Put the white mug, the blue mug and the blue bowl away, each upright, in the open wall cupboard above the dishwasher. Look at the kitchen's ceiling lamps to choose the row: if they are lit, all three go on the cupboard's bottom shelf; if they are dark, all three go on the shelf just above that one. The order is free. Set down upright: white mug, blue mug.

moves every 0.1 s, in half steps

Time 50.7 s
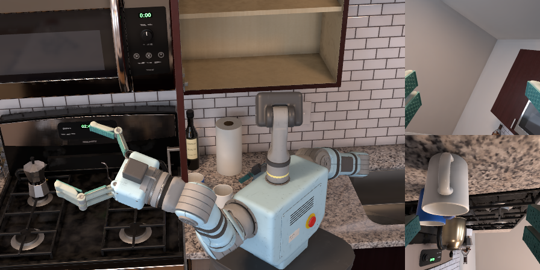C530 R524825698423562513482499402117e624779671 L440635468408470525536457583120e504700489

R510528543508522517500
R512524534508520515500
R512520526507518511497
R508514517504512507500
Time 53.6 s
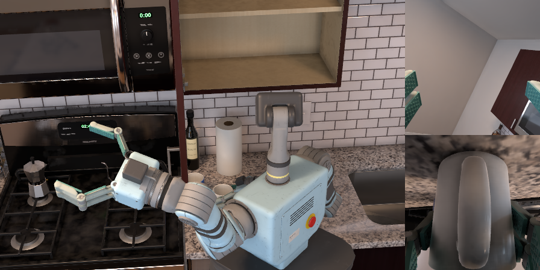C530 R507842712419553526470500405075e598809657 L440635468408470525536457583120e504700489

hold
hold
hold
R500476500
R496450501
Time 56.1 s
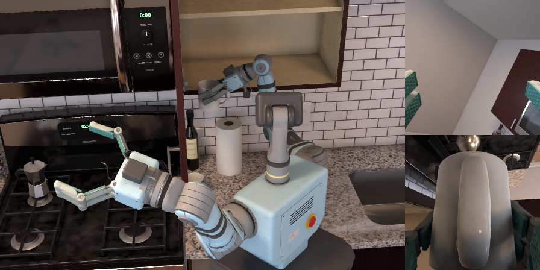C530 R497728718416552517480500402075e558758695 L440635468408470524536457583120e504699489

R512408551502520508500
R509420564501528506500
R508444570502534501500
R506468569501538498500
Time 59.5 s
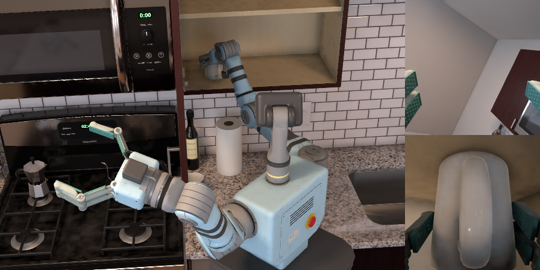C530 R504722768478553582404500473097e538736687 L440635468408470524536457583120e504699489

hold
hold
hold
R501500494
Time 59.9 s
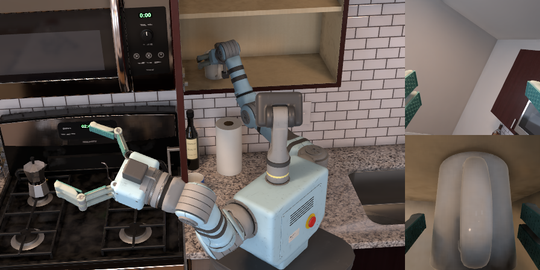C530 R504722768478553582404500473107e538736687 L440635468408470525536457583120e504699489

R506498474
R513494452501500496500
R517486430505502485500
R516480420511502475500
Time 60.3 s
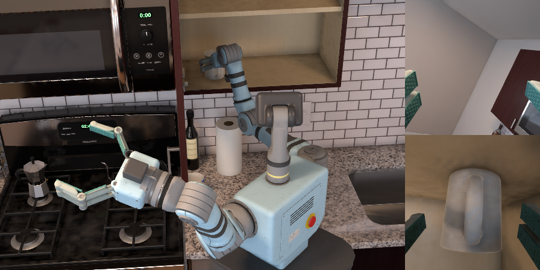C530 R507720756481551584404508473107e536743686 L440635468408470524536457583120e504699489

R510484418511502469500
R502494419510502465500
R497506427508502463500
R497518433507500461500
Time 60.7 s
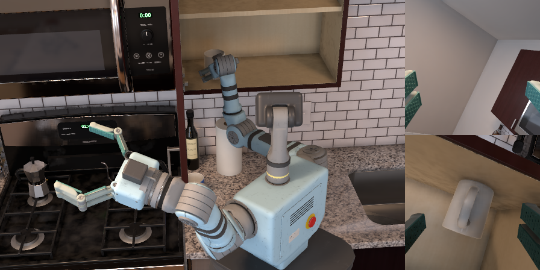C530 R508719739492546588410534474107e526749678 L440635468408470524536457583120e504699489

R495534442504498462500
R497548449499500461500
R499560459495500462500
R502570463493498463487
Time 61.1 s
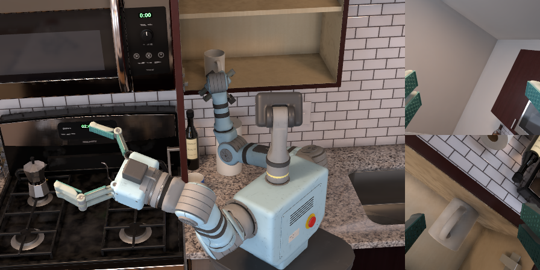C530 R507730728503546589423558472107e518760667 L440635468408470524536457583120e504699489

R505576468489496463500
R508576473486496464474
R510576479486496464500
R511576485486496464485
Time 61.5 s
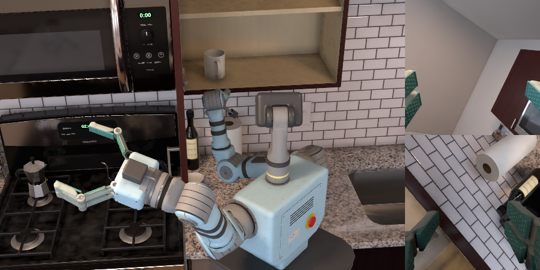C530 R509747723512551585443573464078e517772659 L440635468408470524536457583120e504699489

R515576492484496467500
R516574498484496467481
R517572504482494465500
R519570510482492467481
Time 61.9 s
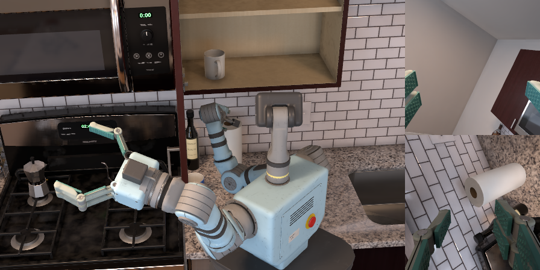C530 R512763723522557579465581452051e520781656 L440635468408470525536457583120e504699489

R522566515485492469500
R522564517485492469500
R520560516483492469500
R520560516480492468500
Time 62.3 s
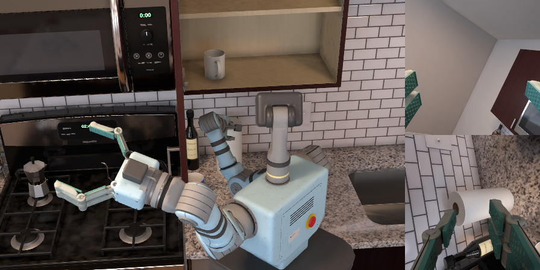C530 R517777727532560574488580441040e526789658 L440635468408470525536457583120e504699489

R520558516481492470500
R520558516481492472500
R522556515479492472500
R522554513479492470500
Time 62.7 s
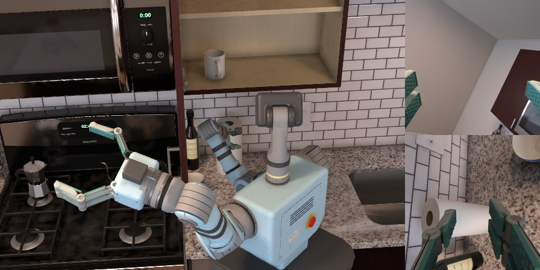C530 R521790730542562567509570429040e532792661 L440635468408470525536457583120e504699489

R524550513479492472500
R525550513477492472500
R527550510477492472500
R529548510477492472500
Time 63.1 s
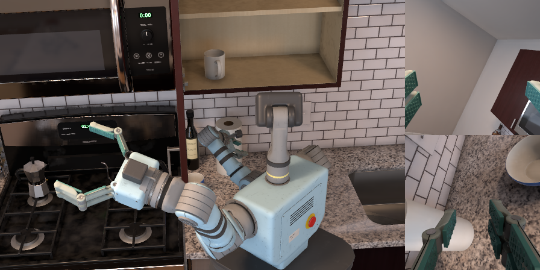C530 R527801733552562559527553420040e536794663 L440635468408470525536457583120e504699489

R528544508478494474500
R530546507476494475500
R532544505476494475500
R532542505476494475500
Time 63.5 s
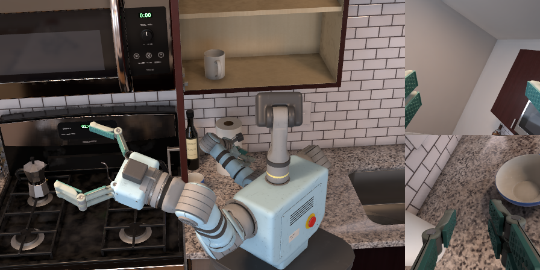C530 R534811735563560550539531413040e539795666 L440635468408470525536457583120e504699489

R534542504476494475500
R535542502474494475500
R537540500474492477500
R537536500476494477500
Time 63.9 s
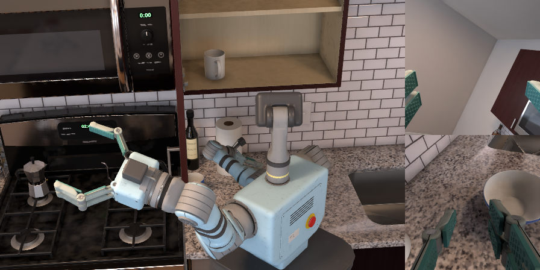C530 R542820735572556542547506412040e542795668 L440635468408470525536457583120e504699489

R533534501477494479500
R531530499479494482500
R526524498482496486500
R520516499487498489500
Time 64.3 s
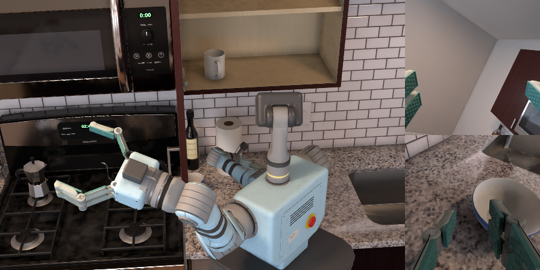C530 R549826735578551536549486414040e544795669 L440635468408470525536457583120e504699489

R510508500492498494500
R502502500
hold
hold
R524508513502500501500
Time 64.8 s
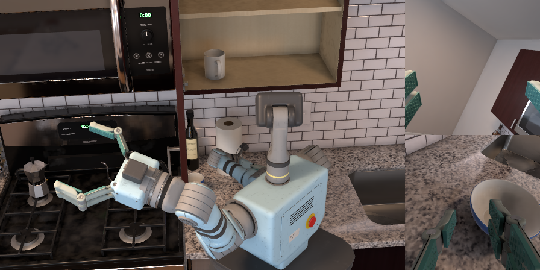C530 R550827735579550536549483415040e544795670 L440635468408470524536457583120e504699489

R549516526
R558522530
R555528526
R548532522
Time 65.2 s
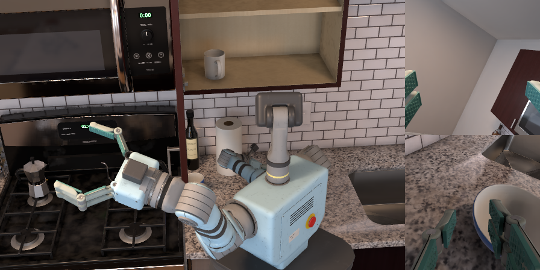C530 R561832741579550536549484414040e552797672 L440635468408470525536457583120e504699489

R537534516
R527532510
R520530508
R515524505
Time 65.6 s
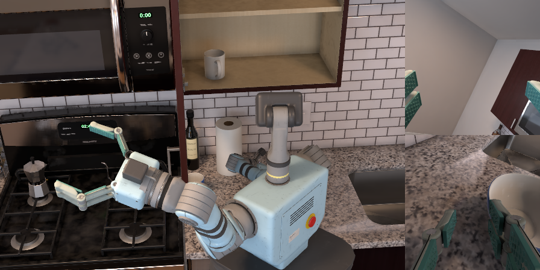C530 R568839743579550536549484414040e555797674 L440635468408470525536457583120e504699489

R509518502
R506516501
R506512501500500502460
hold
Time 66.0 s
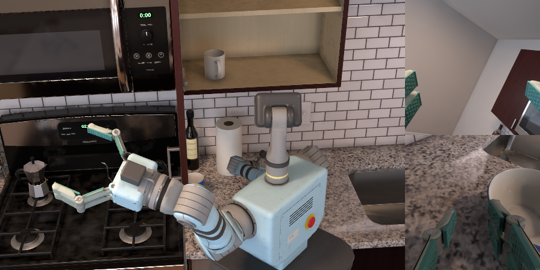C530 R569841743579549536549484414040e555797674 L439635467408470524536457583120e504699489

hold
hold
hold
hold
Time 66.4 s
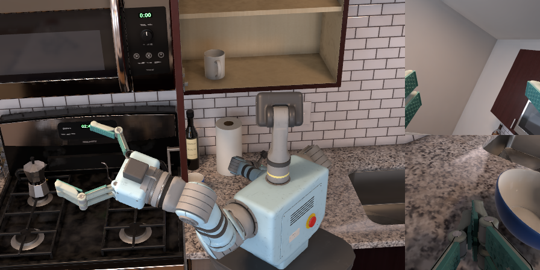C530 R569842744579550536549485414000e555797674 L440635468408470525536457583120e504699489

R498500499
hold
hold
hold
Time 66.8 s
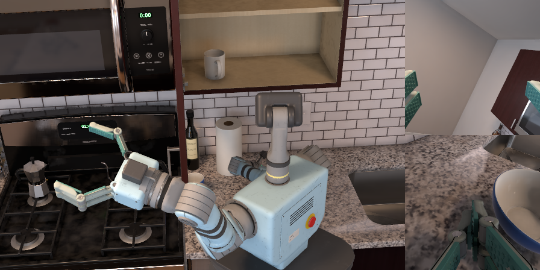C530 R569842744579550536549485414000e555797674 L440635468408470524536457583120e504699489

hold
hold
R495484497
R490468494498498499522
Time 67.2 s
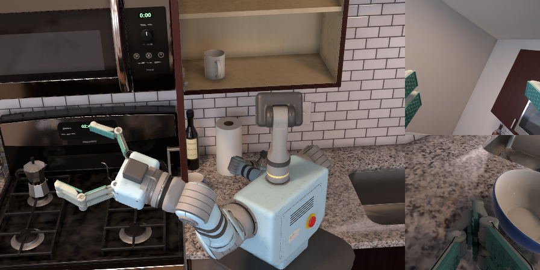C530 R569840743578550536550485415000e556798674 L440635468408470524536457583120e504699489

R493452489
R503444487500500500540
R523458482
R541480480
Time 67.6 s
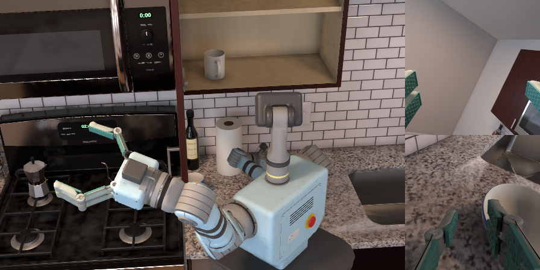C530 R569830740577551537551484415040e561802671 L440635468408470524536457583120e504699489

R547504491
R548524501
R537532510
R530530514
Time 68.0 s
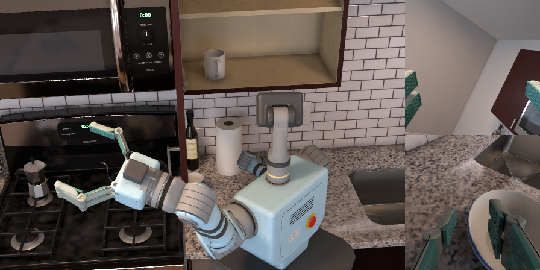C530 R579834740578550537550484415040e569804671 L440635468408470525536457583120e504699489

R519528512
R514524507500500500500
R511518504
R510514500
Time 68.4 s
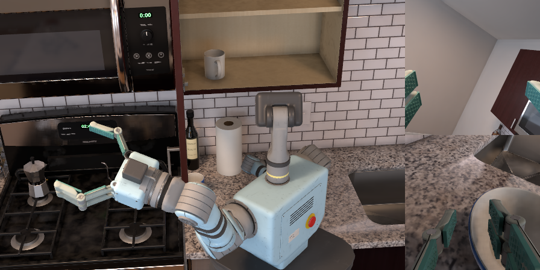C530 R582839742579550536550483415040e570803671 L440635468408470525536457583120e504699489

R506510501
R504506501
hold
R500502500
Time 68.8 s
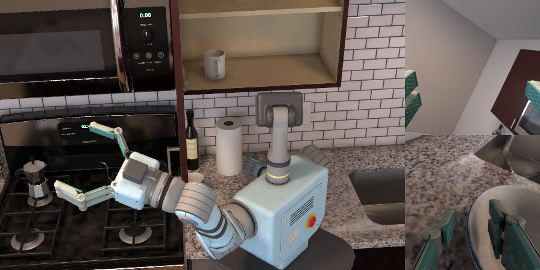C530 R584841742578550536550484415040e571803671 L440635468408470525536457583120e504699489

hold
R500500500500500500460
hold
hold
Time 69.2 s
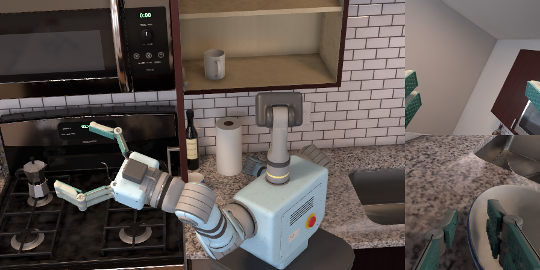C530 R583841742578550536550484415029e571803671 L440635468408470524536457583120e504699489

hold
hold
hold
hold
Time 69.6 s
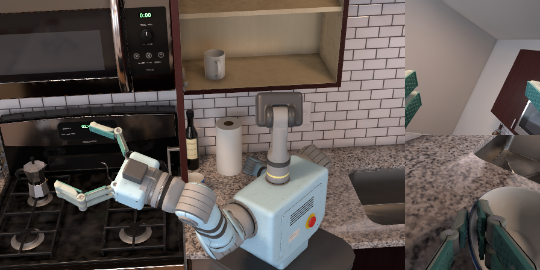C530 R584841742578550536550484415010e571803671 L440635468408470524536457583120e504699489

hold
R496476501
R492450500500498500500
R473436498500494498500
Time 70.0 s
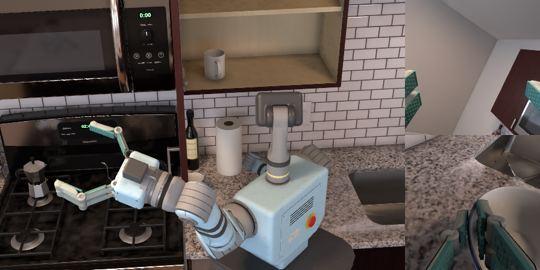C530 R582834742577551538552484416010e572803671 L440635469408470524536457583120e504699489

R452430495500488498500
R432428491500484498500
R421426487500482498500
R419428486501480498500
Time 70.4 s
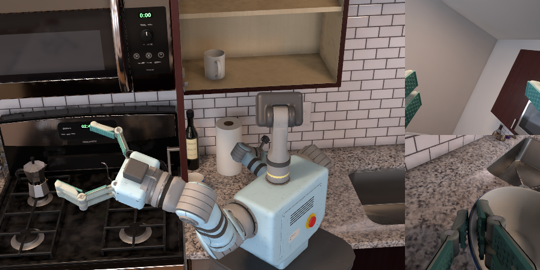C530 R566819740572551547562484423010e566804670 L440635468408470524536457583120e504699489

R416428484501478498500
R419428480500480500500
R421424477500480500500
R427422476501480498500
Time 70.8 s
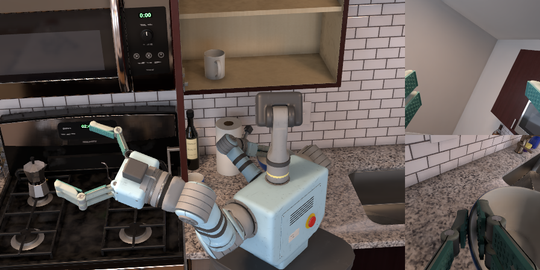C530 R549803735563551559574484434010e553803666 L440635468408470524536457583120e504699489

R432420473501480498500
R436414470502480500500
R444410470502484500500
R452406470501486498500
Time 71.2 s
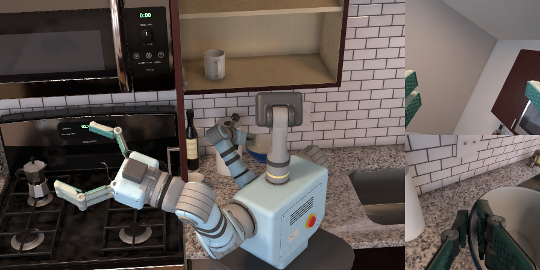C530 R535784729555550567582484445010e538798661 L440635468408470524536457583120e504699489

R459400473501488498500
R470396476504492499500
R479390480506494499500
R487392489508496498500
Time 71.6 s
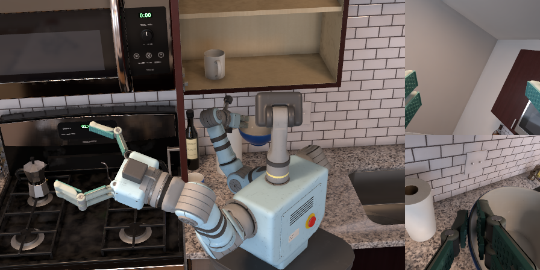C530 R529762724551548572585485450010e525786660 L440635468408470524536457583120e504699489

R495390495510500498500
R499388504510504498500
R501390512510504498500
R503390524508500498500
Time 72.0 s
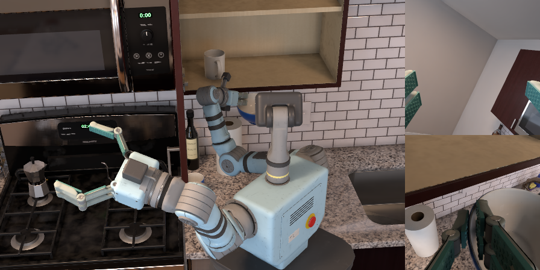C530 R528738725553544573583487446008e519769665 L440635468408470524536457583120e504699489

R507392537505498497500
R515398548501498498500
R525408554498496499500
R540424565494492499500
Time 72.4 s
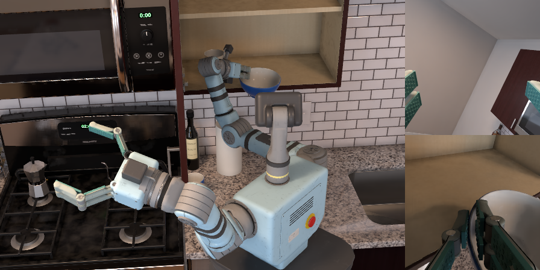C530 R532718736554545571583485446008e522747674 L440635468408470525536457583120e504699489

R554444572492490502500
R565466577492492502500
R572482582494494501500
R574492581496492501500
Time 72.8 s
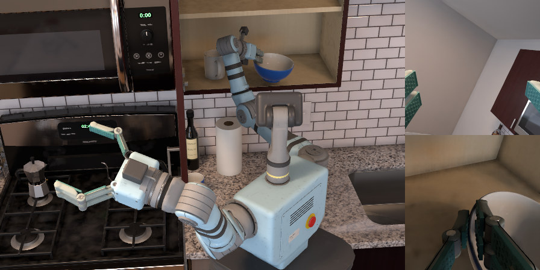C530 R547712754550550571586484451008e534733683 L440635468408470525536457583120e504699489

R574500579498492500500
R573506577500494500500
R572510572
R569514566501496498500
